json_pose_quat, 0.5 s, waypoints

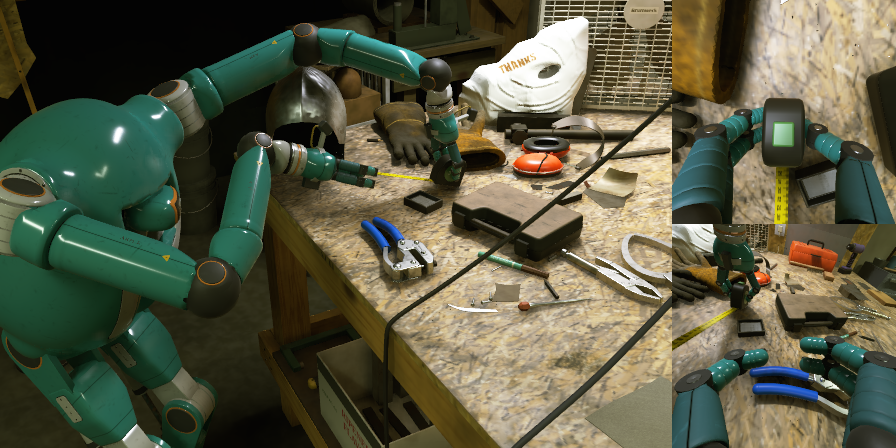R 502 219 137, 72 58 -39, 68 -69 24, 30, tips 0 -24 130, 12 23 131, -12 23 130. L 612 487 43, 16 14 -98, 59 -81 -2, 27, tips 0 22 145, 12 -23 146, -12 -22 146. Camera 884 -951 711, -32 82 -48, 94 34 -4
{"right": {"position": [0.502, 0.219, 0.137], "rotation": [0.114, -0.742, -0.378, -0.542], "gripper": 0.030, "thumb": [0.000, -0.024, 0.130], "index": [0.012, 0.023, 0.131], "middle": [-0.012, 0.023, 0.130]}, "left": {"position": [0.612, 0.487, 0.043], "rotation": [0.043, -0.945, -0.309, -0.098], "gripper": 0.027, "thumb": [0.000, 0.022, 0.145], "index": [0.012, -0.023, 0.146], "middle": [-0.012, -0.022, 0.146]}}

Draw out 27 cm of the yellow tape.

{"right": {"position": [0.633, 0.204, 0.109], "rotation": [0.056, -0.810, -0.319, -0.489], "index": [0.012, 0.023, 0.130]}, "left": {"position": [0.633, 0.493, 0.038], "rotation": [0.061, -0.946, -0.265, -0.179], "gripper": 0.013, "thumb": [0.000, -0.008, 0.131], "index": [0.012, 0.002, 0.137], "middle": [-0.012, 0.005, 0.133]}}
